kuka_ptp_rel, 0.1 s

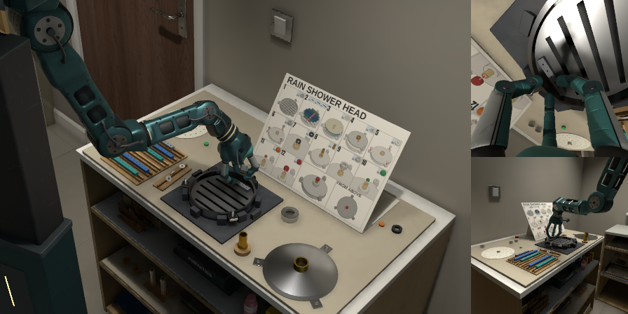R joints 35 14 79 -31 -57 -121, 442 -302 66, 19 -7 -98, -13 99 -9, 28, tips 0 -21 152, 19 11 153, -21 12 153. Torso joints 797. Base. Camera -820 -784 1171, 74 29 -61, 39 -92 3

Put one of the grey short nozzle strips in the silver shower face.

PTP_REL {A1 -0.02, A2 0.04, A3 0.27, A4 0.08, A5 -0.29, A6 -0.17}
GRIP(27.6)
SET_middle({middle_x 1.3, middle_y -0.3, middle_z 0.0})
